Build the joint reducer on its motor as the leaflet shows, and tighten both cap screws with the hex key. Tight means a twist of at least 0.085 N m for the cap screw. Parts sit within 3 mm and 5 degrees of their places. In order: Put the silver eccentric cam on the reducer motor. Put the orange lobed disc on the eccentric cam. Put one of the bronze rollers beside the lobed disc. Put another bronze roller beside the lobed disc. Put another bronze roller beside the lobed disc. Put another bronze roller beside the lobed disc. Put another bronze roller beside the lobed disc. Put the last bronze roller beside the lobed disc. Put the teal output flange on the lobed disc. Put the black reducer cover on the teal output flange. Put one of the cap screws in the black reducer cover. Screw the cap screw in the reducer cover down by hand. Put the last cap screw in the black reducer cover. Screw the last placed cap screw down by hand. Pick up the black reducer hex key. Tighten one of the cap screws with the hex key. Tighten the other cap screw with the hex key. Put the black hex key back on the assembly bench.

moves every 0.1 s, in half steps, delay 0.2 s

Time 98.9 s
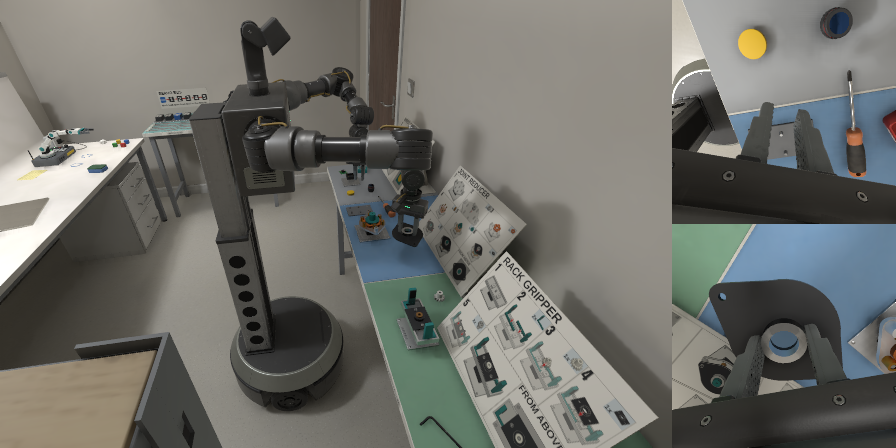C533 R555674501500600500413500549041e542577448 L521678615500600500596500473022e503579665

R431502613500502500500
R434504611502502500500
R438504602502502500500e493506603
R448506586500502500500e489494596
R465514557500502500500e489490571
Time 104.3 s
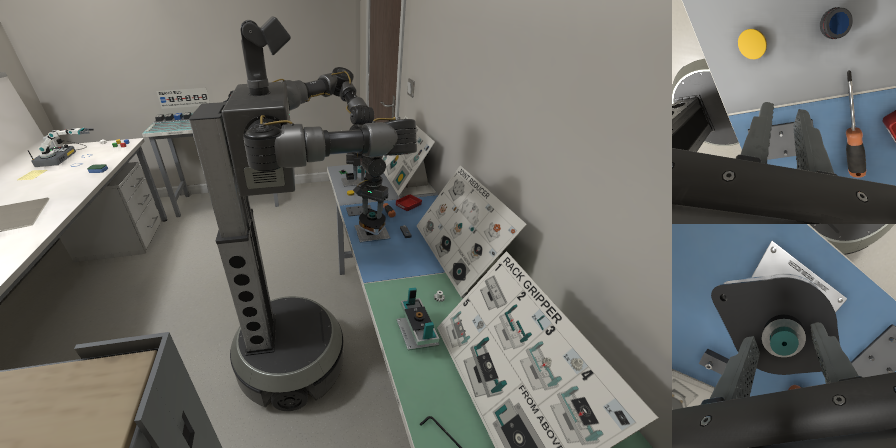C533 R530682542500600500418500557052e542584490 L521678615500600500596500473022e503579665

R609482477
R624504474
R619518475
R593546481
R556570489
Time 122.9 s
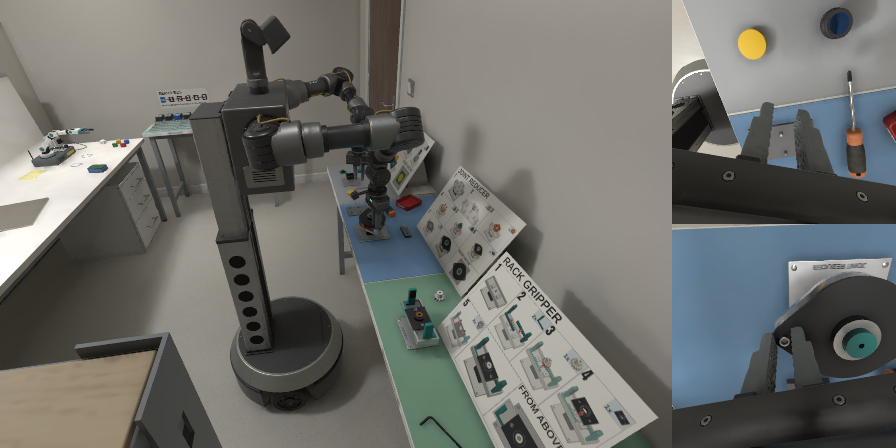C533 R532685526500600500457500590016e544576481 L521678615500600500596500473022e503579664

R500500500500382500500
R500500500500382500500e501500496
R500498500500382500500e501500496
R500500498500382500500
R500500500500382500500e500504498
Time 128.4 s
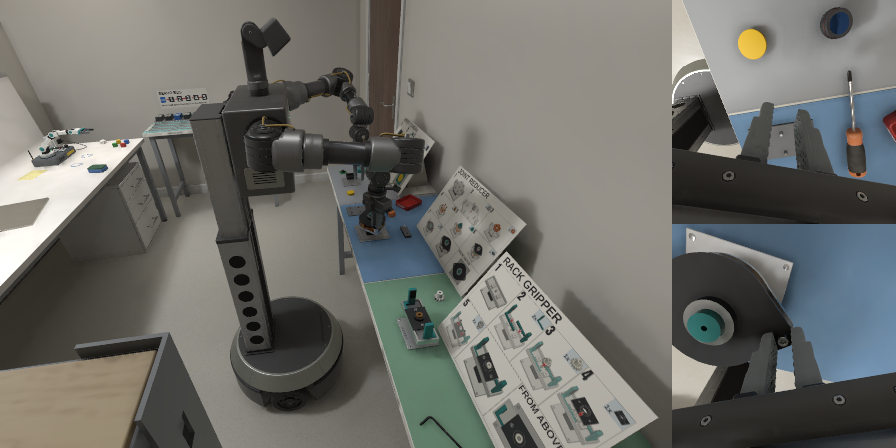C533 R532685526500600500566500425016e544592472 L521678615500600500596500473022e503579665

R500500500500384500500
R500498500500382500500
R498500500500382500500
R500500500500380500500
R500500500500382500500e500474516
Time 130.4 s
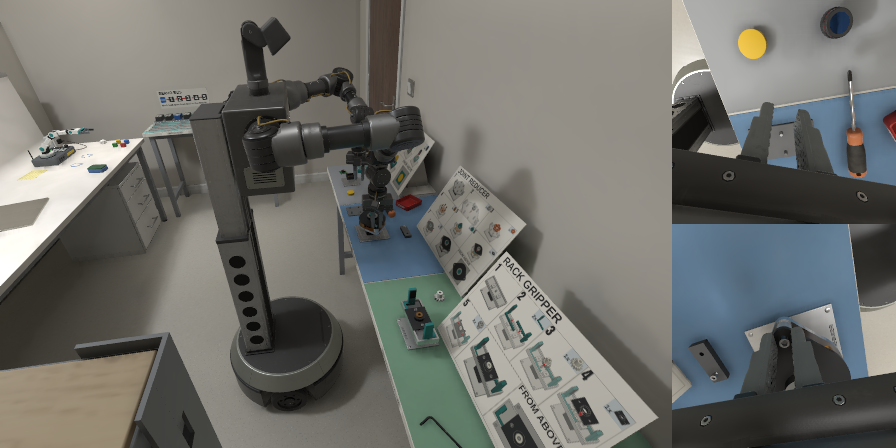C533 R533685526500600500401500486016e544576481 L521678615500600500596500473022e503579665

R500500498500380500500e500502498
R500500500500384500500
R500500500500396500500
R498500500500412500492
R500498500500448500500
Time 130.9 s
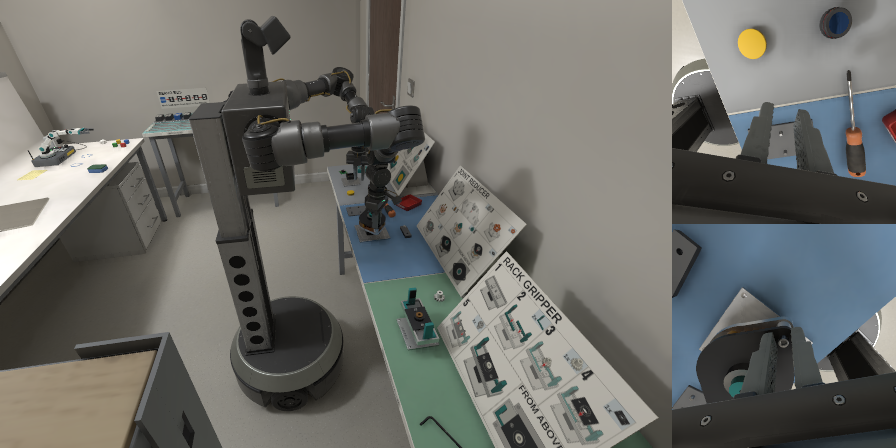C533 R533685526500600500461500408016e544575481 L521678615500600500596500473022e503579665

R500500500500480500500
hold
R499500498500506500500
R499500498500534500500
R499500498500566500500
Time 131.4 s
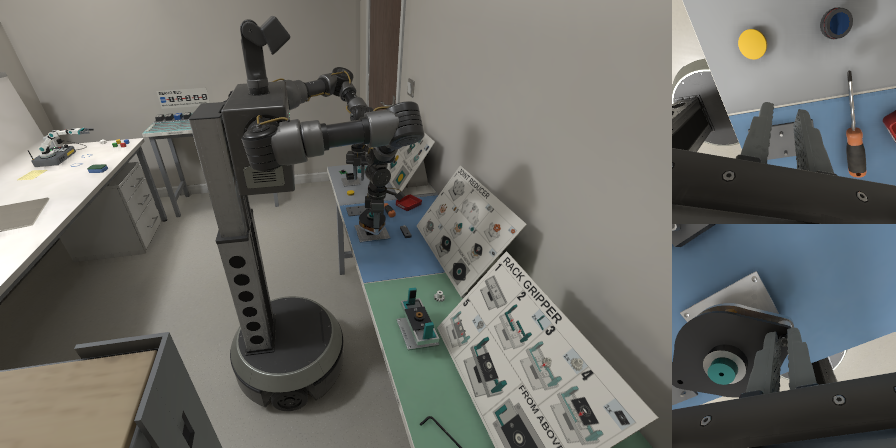C533 R532685526500600500492500400009e544574483 L521678615500600500596500473022e503579665

R500500498500594500500
R500500498500608500500
R500500498500616500500
R500500498500618500500
R500500498500620500500
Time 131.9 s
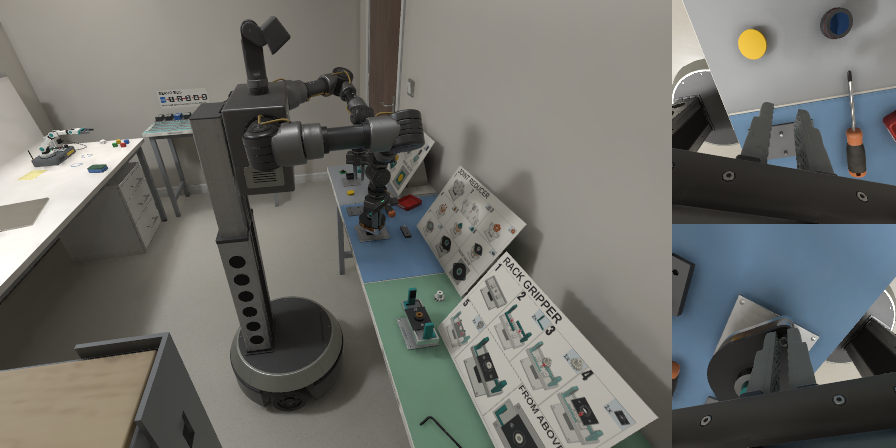C533 R532685526500600500429500429009e544577480 L521678615500600500596500473022e503579665

R500500498500618500500e502516490
R500500498500620500500
R500500498500618500500
R500500498500618500500
R500500498500618500500
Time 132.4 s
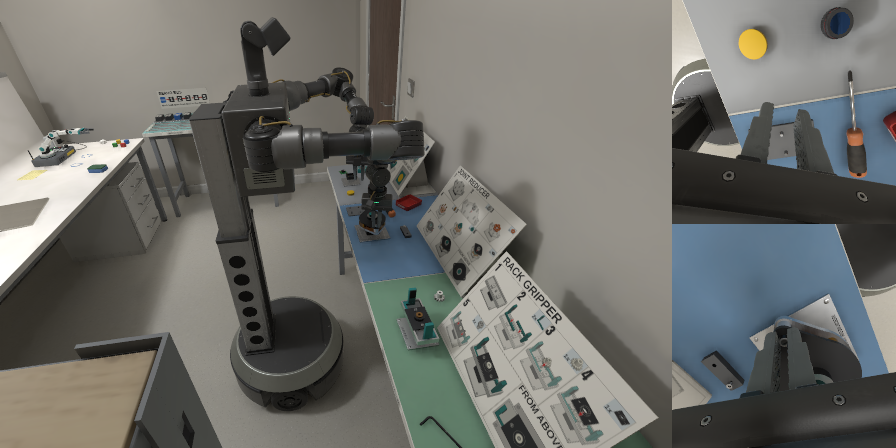C533 R532685526500600500404500526009e545583476 L521678615500600500596500473022e503579665

R500502498500620500500e499518494
R500502498498620500500
R500502498498618500500
R500502498500618500500
R500502498500618500500e499508496
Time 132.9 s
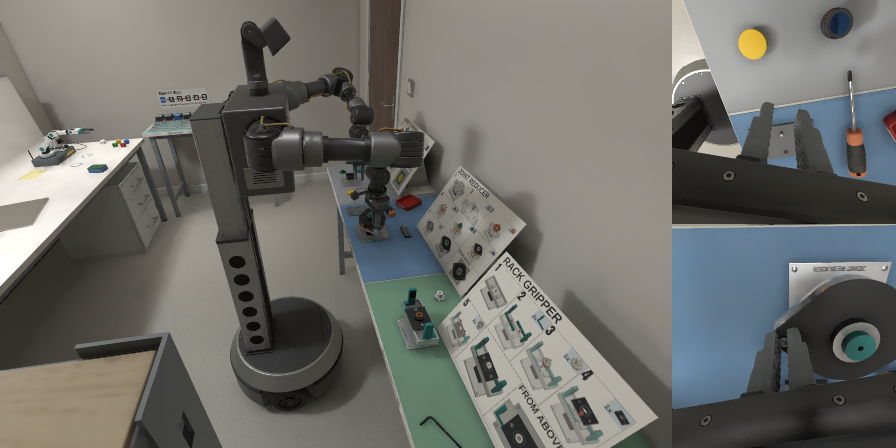C533 R532685526500600500475500597009e545588474 L521678615500600500596500473022e503579665

R500502498500618500500e501492506
R500502498498620500500
R501502496498618500500e500502500
R501502496500618500500e500496500
R501502496500618500500
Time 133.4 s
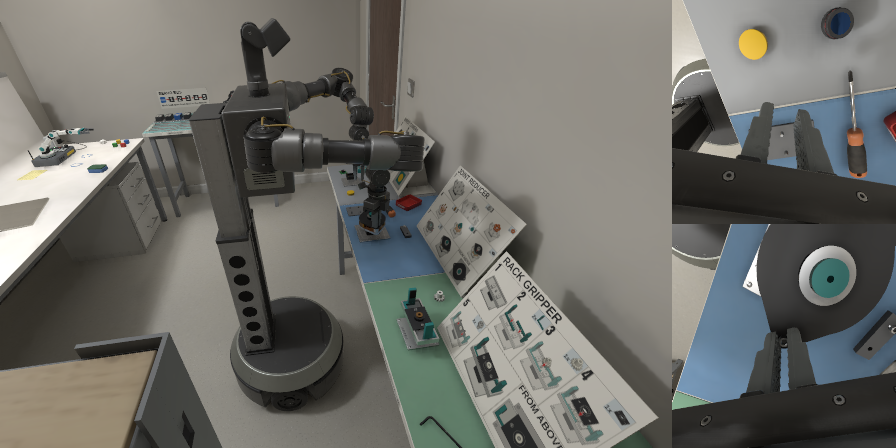C533 R532685527500600500571500570009e544590473 L521678615500600500596500473022e503580665

R500502498500618500500e500504502
R500502498498618501500e501492506
R500502498498620500500
R500502498500618500500
R500500498500604500500e499512496
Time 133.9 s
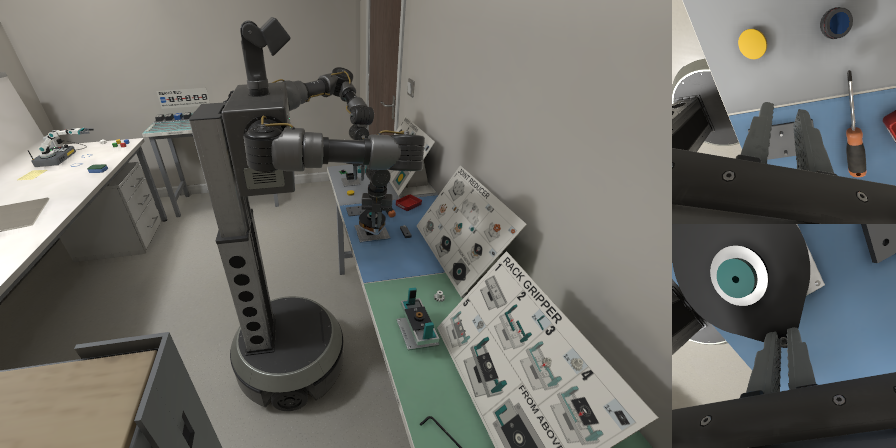C533 R532685526500600500596500474009e544590473 L521678615500600500596500473022e503579665

R500500498500586500500
R500500498500552500500
hold
hold
hold
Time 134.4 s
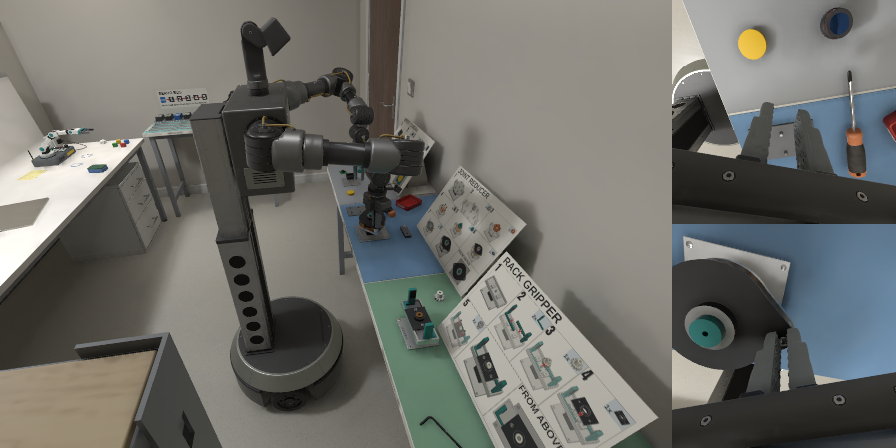C533 R532685526500600500555500416009e544593472 L521678615500600500596500473022e503579665

R500500498498498500507
hold
hold
hold
R498500500500482500500
R498500500500452500500
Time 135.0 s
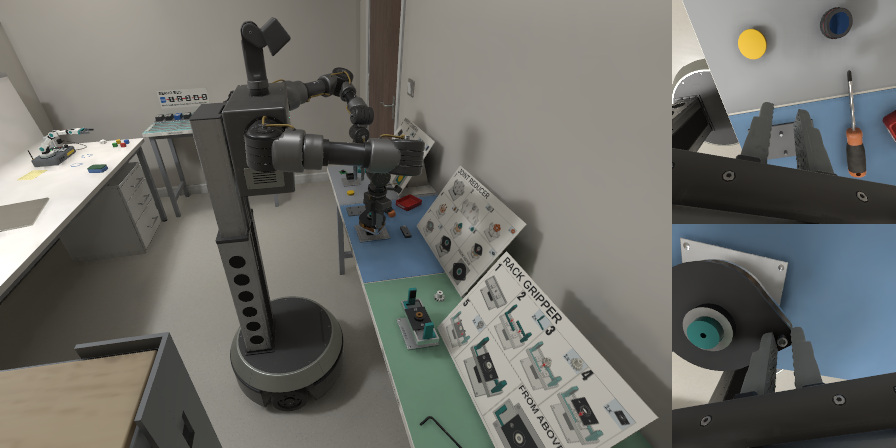C533 R533685526500600499555500416016e544593472 L521678615500600500596500473022e503579665

R498500500500420500500
R500500502502398500500
R500500502502386500500e502476511
R500500500500382500500
R500500500500380500500
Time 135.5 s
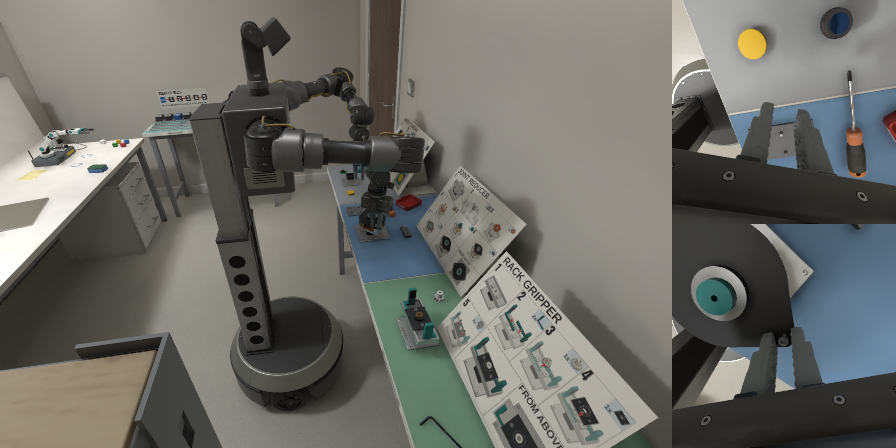C533 R532686526500600500592500462016e544591473 L521678615500600500596500473022e503579665

R500500498500382500500
R500500500500382500500e500478510
R500498500500382500500
R500498500500380500500
R498500500500382500500e499478514
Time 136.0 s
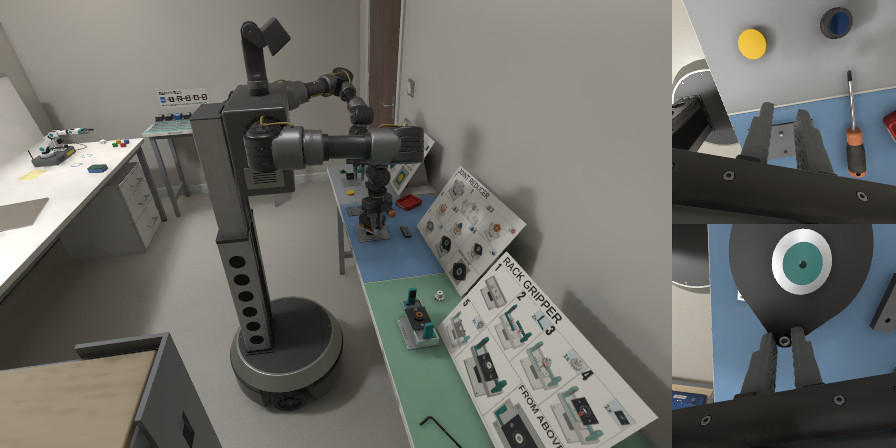C533 R532686526500600500579500561016e545586475 L521678615500600500596500473022e503579665

R500500500500382500500
R500500500500380500500
R500498500500380500500e499474512
R500498498500380500500
R500500500500382500500
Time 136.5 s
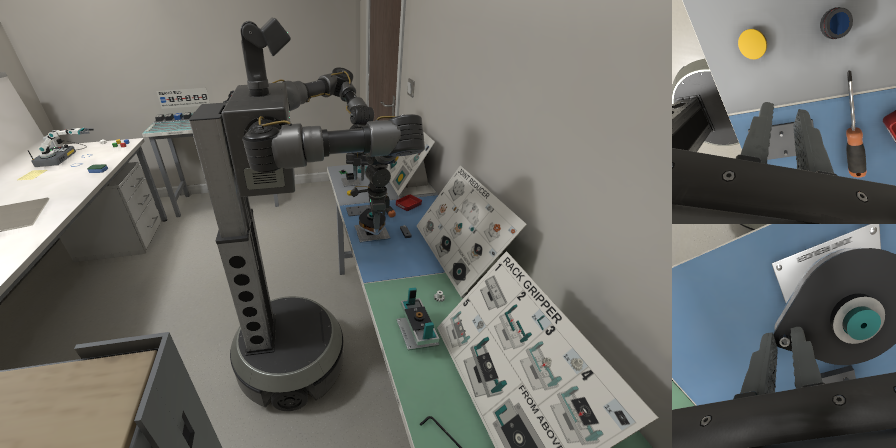C533 R532686526500600500486500599016e544580479 L521678615500600500596500473022e503579665

R500502500500382500500e500498502
R500500500500380500500
R500500500500380502500e500500498
R500498500500382502500e501502496
R498500500500382500500
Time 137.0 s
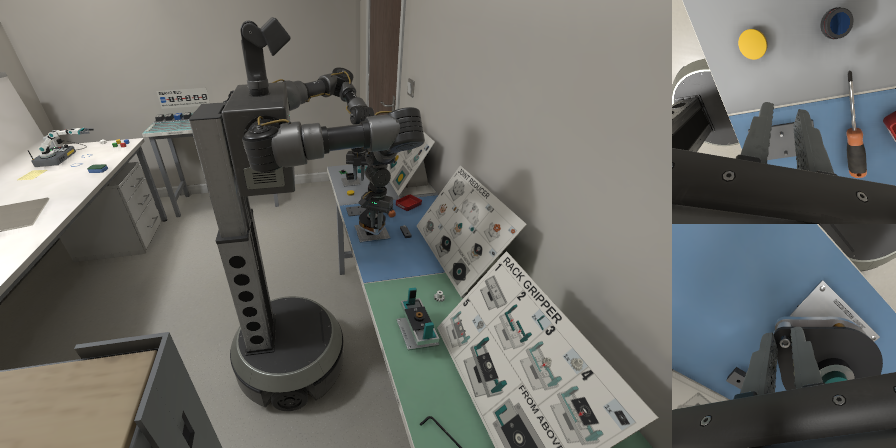C533 R533686526500600500407500537016e544577481 L521678615500600500596500473022e503580665

R498500500500380500500e500502498
R500500500500380500500
R500500500500382500500
R500498500500382500500e501502496
R500498500500388502500
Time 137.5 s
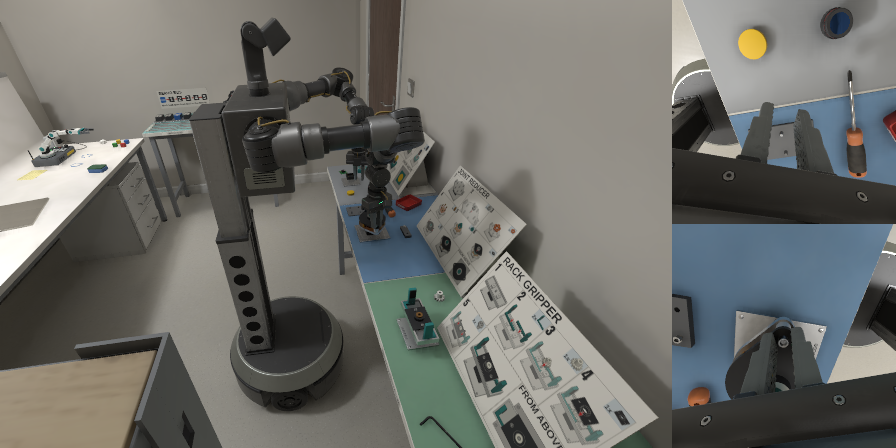C533 R532686526500600500421500439016e544577481 L521678615500600500596500473022e503580665

R500500498500402502500
R500500498500430500492
R500500500500466500500
R500500500500490500500
hold
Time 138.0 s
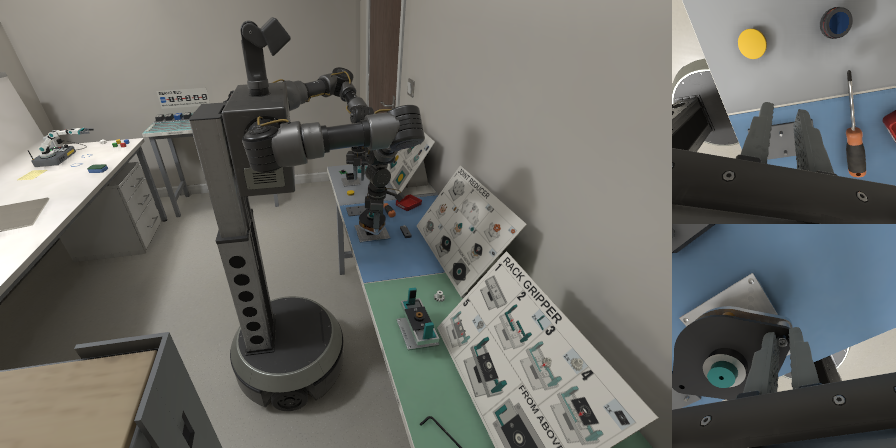C533 R532685526500600500490500400009e544575482 L521678615500600500596500473022e503579665

R500500498500518500500
R500500498500550500500
R500500498500582500500
R500500498500604500500
R499500498500614500500
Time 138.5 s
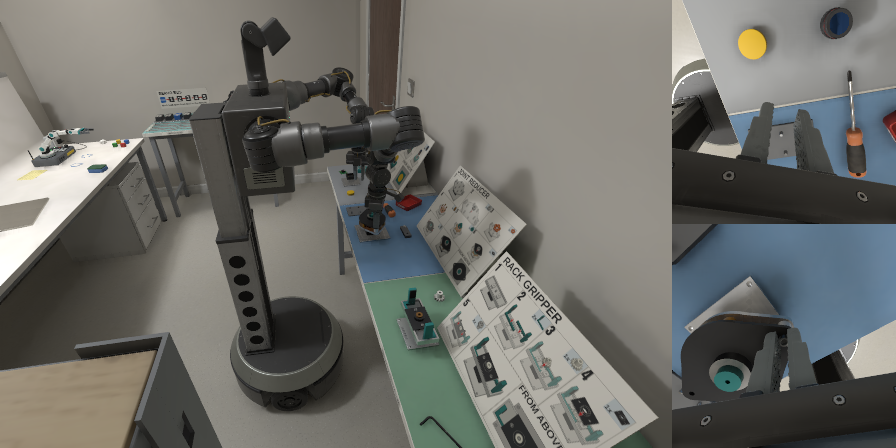C533 R532685526500600500470500404009e544576481 L521678615500600500596500473022e503579665

R499500498500618500500
R499500498500618500500e503520488
R499500498500620500500
R500500498498620500500
R500500498498620500500
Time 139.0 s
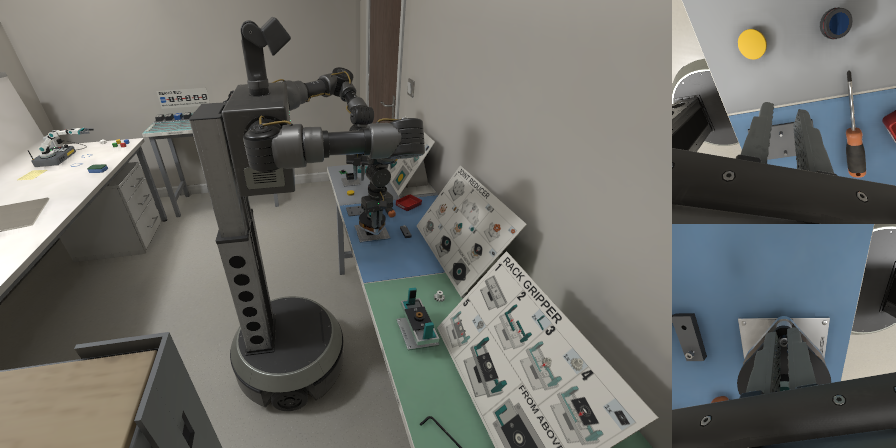C533 R532685526500600500403500474009e545582477 L521678615500600500596500473022e503579665

R500500498500618500500
R500502498500618498500e499518494
R500502498500618500500
R500502498500618500500
R500502498500620500500
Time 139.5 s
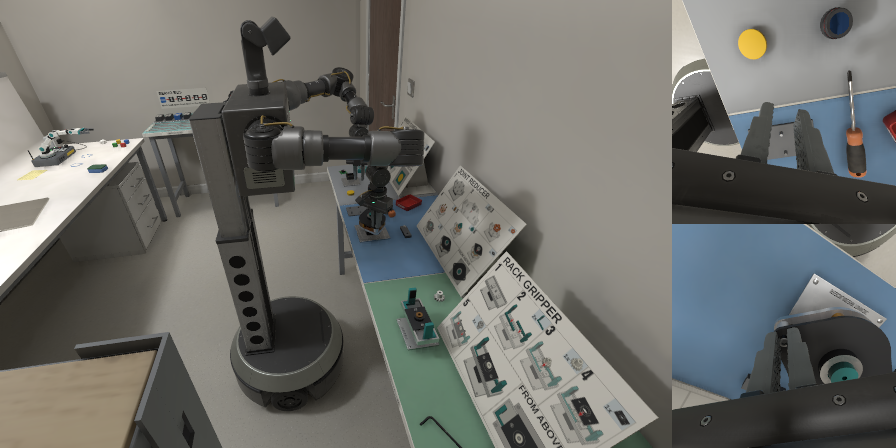C533 R532685526500600500429500571009e545587474 L521678615500600500596500473022e503579665

R500502498498620500500e500506502
R500502498498618500500e501492506
R500502498498620500500
R501502496498618500500e499512496
R501502496500618500500e500498500
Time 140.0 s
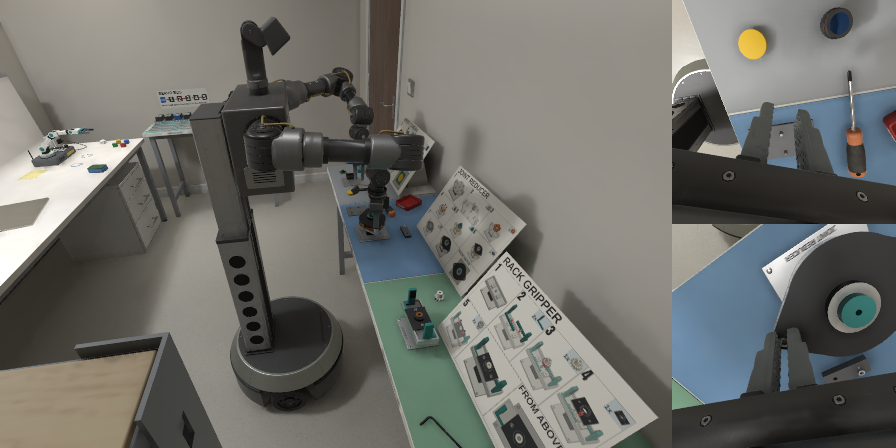C533 R532685526500600500527500596009e544590473 L521678615500600500596500473022e503579665

R501502496500618500500
R501502496498618500500e500504500
R501500496498618500500e501494506
R501502496498618500500e501492504
R500500498500620500500
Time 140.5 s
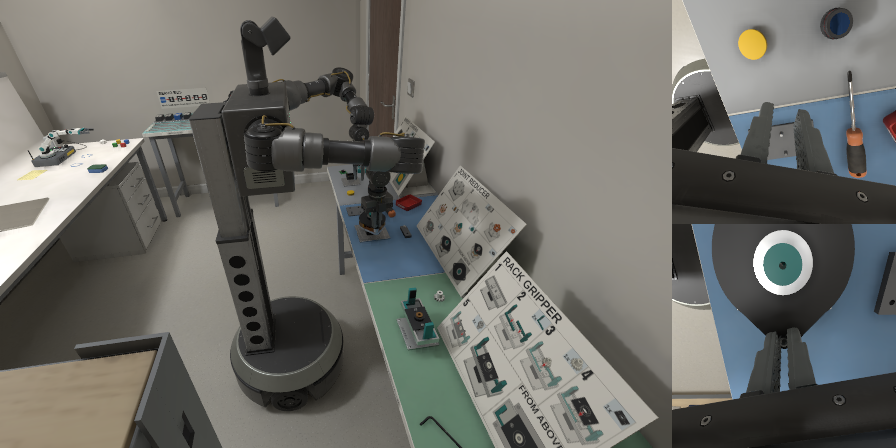C533 R532686526500600500599500515009e544591473 L521678615500600500596500473022e503579665

R500500498500618500500e500500500
R499500498500612500500e501490506
R499502498498598500500
R500500498498570500500
R499500498500534500500
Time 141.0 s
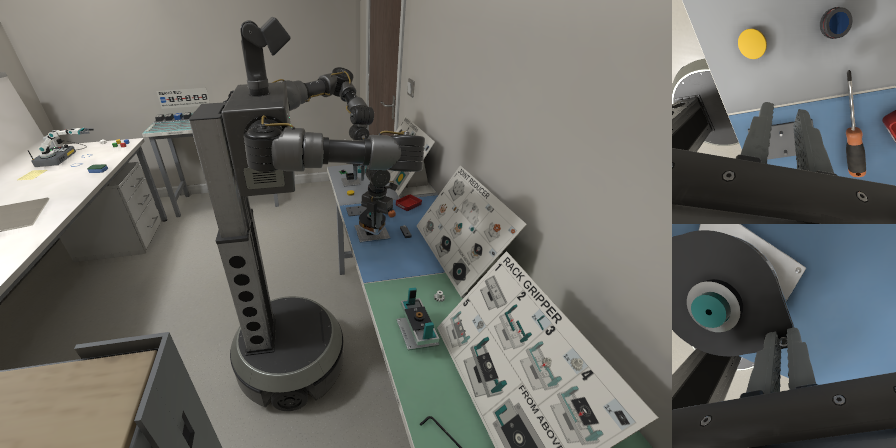C533 R532686526500600500573500431009e544590473 L521678615500600500596500473022e503579665

hold
hold
hold
R500500498500500502507
hold
hold
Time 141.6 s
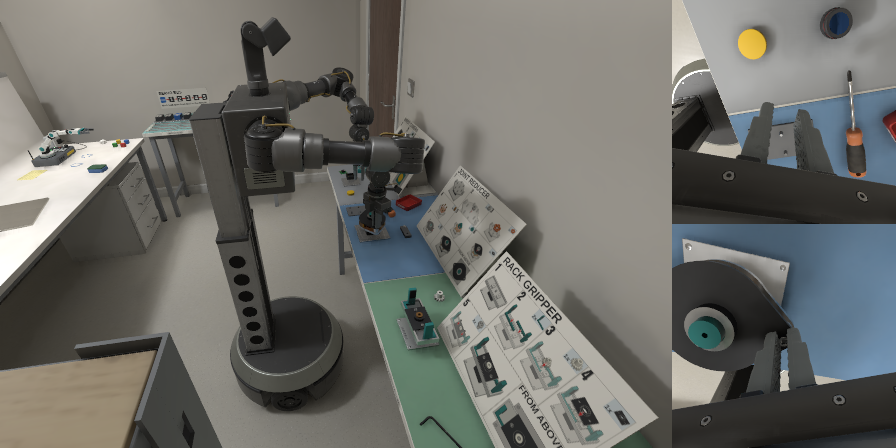C533 R532686526500600500555500416009e544592473 L521678615500600500596500473022e503579665

R499500498498498500500
hold
hold
R500500500
hold
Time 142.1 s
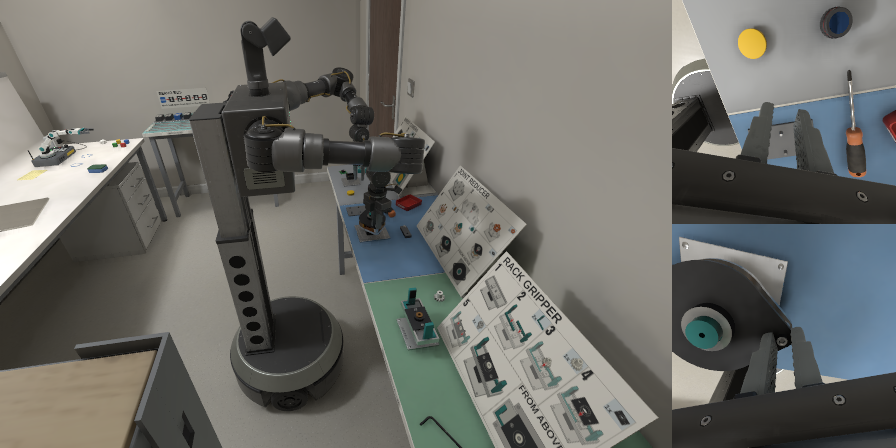C533 R532686526500600499555500416016e544591473 L521678615500600500596500473022e503579665

hold
R500480500
R503460503500494500504
R523456516500462500500
R542470529502428500500e501458521
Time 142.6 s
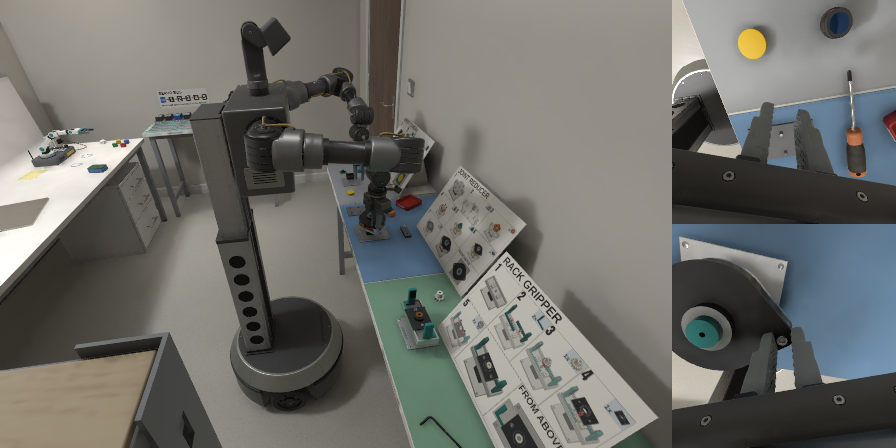C533 R532685526500600499555500416016e544591473 L521678615500600500596500473022e503579665

R561484537502402500500e498460534 Le500502498
R569494539500390500500
R572500542500382500500
R568508541500382500500
R570512544500382498500e488482565
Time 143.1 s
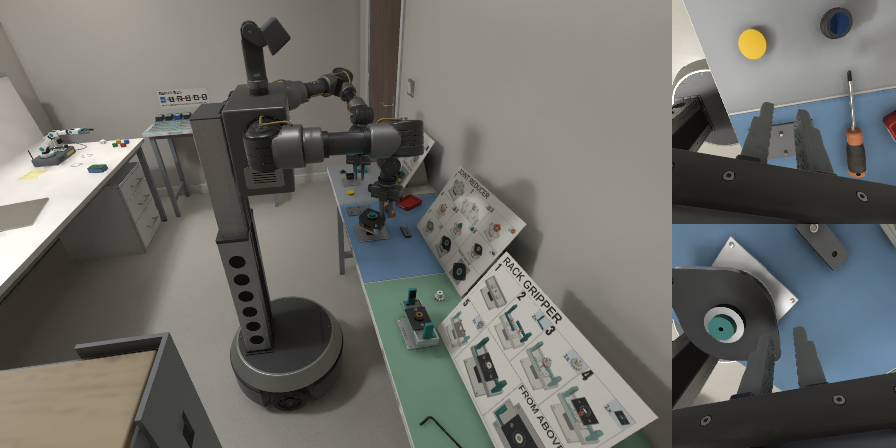C533 R544678533500600500594500465020e544581479 L521678615500600500596500473022e503579665

R566518541500384498500e485490568
R556526534500388498500
R543534525502396500500e487522546
R523536514502418500500e492536523
R509530504500444498500e498532510
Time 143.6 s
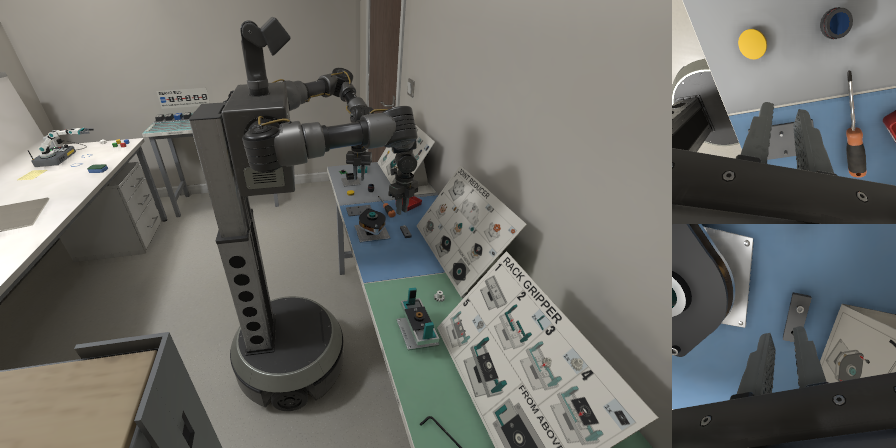C533 R560682543500600499579501562020e541579495 L521678615500600500596500473022e503580665

R502518500500470498500
hold
hold
hold
hold
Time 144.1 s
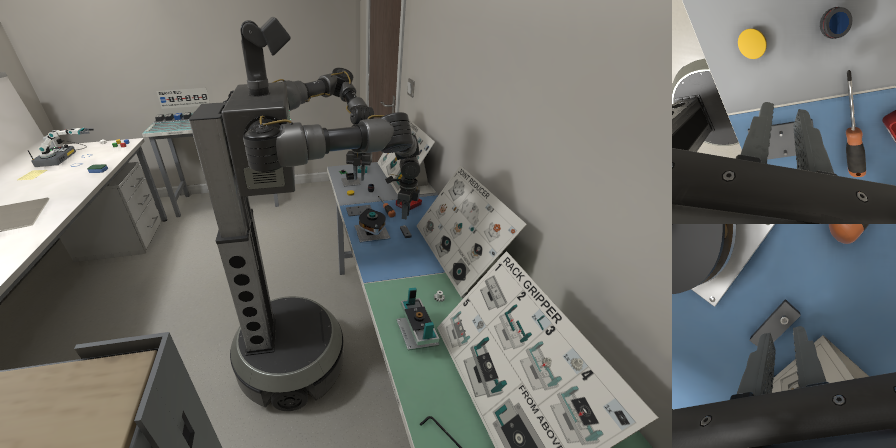C533 R564688545500600500544500590020e540584499 L521678615500600500596500473022e503580665

R500520498e500524500
R500538500e496544499
R498548500
R500544500
R500538500
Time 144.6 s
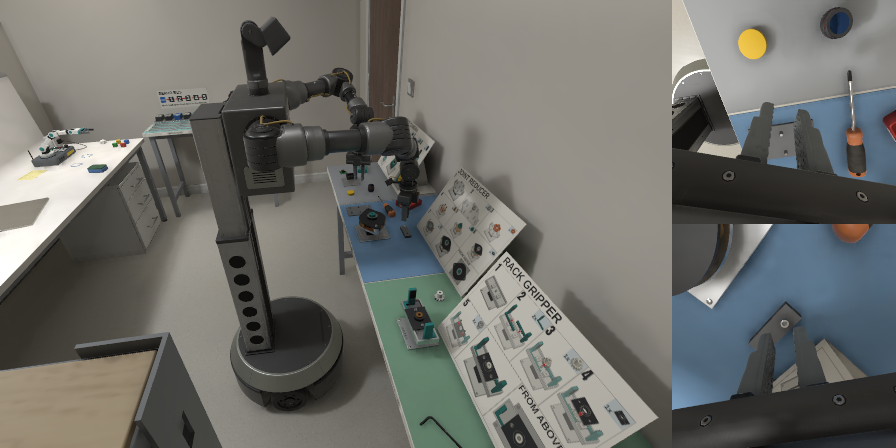C533 R564691545500600500545500589020e540589499 L521678615500600500596500473022e503580665

R498532500
R500516500
R500506500
R500500500
hold
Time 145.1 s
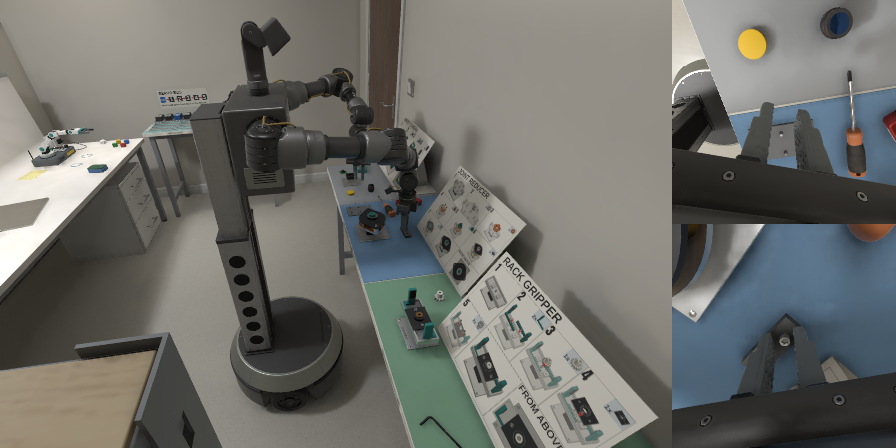C533 R564700545500600500545500589020e538596500 L521678615500600500596500473022e503580665

hold
R500498500500500500480
hold
R500500500
hold
hold
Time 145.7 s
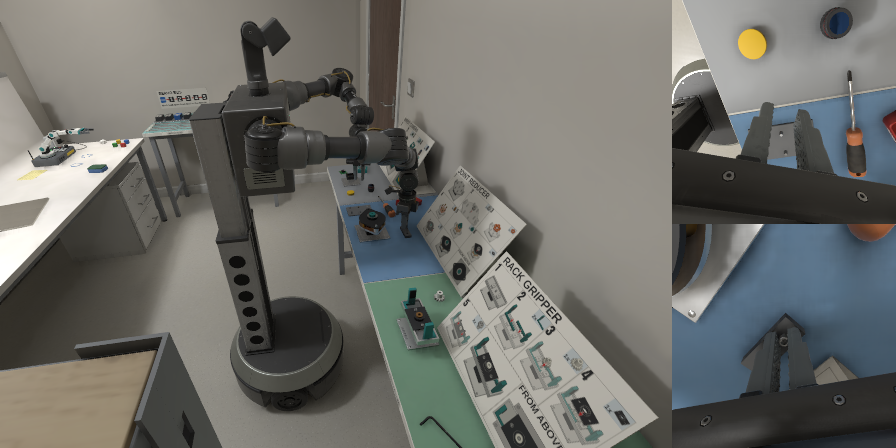C533 R564700545500600500545500589009e538596500 L521678615500600500596500473022e503580665

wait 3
R500482500
R498458500
R498426501
R491410502500494500500
R482416506500468500500
R471440509500436500500
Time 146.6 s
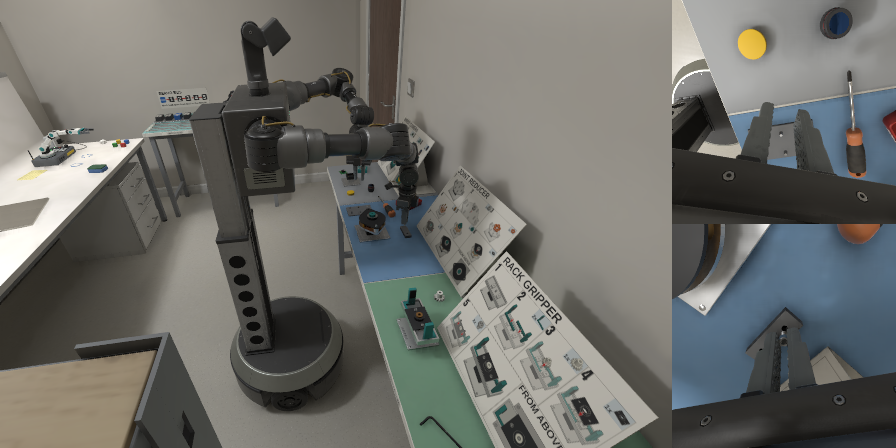C533 R563693545500600500545500589009e540590498 L521678615500600500596500473022e503580665

R468466513500410500500e495442511
R466480512500396502500e491454518
R462490513500388502500e495478511
R457494516500386500500e496490509
R459496515500390500500e495490511
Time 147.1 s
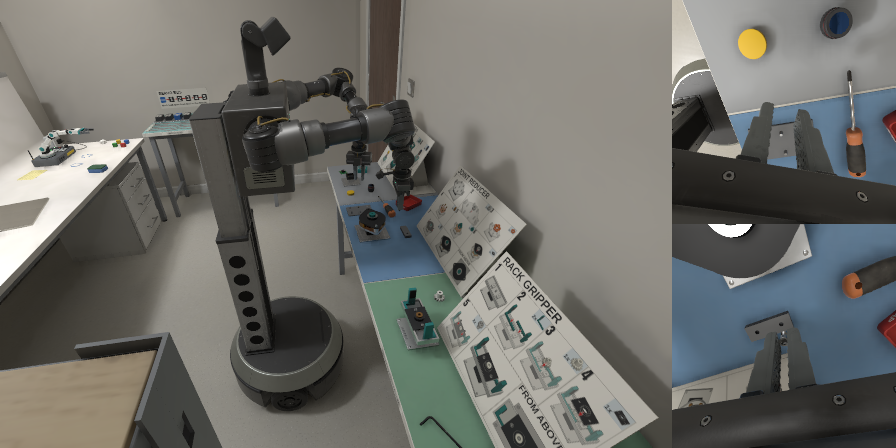C533 R557678548500600500488500599009e540575498 L521678615500600500596500473022e503580665

R459498515500390500500e495494513
R459498517500390500500e495492513
R455502516500388500500e494498515
R457500516500388500500e491496520
R457500516500388502500e494502515
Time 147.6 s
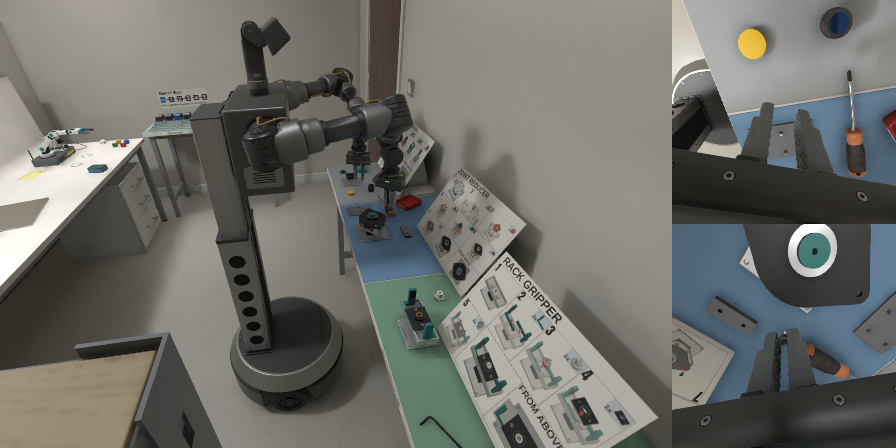C533 R546677552500600500411500545009e539572501 L521678615500600500596500473022e503580665

R457502516500388502500e494502517
R457504516500388500500e494504517
R457504516500388500500e494508517
R457502514500388500500e494508515
R464508514500394500500e491506520
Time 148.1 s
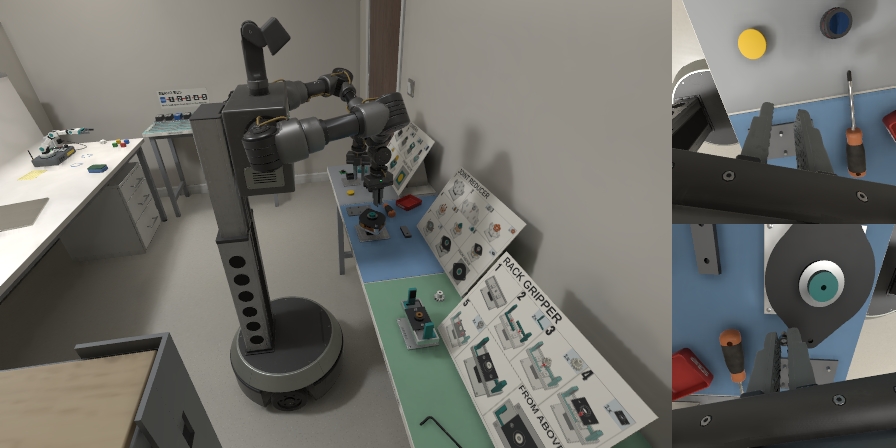C533 R536678556500600500414500450009e537572506 L521678615500600500596500473022e503580665

R473514508500402500500e494510515
R486516505500424500500e498512508
R495514503500448500500e499508506
R500512500500474500500e496504507
hold
